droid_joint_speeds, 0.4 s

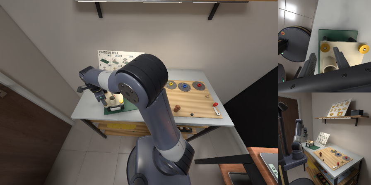R joints -54 36 74 0 70 112, 349 403 160, 0 0 -100, 85 53 0, 44. Torso joints 521. Base. Camera 16 157 679, 62 2 -78, 3 -100 0

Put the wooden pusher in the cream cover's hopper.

[0.31, -0.41, 0.40, 0.13, 0.01, -0.83, 0.60, 0.000, 0.000, 0.000, 0.000]
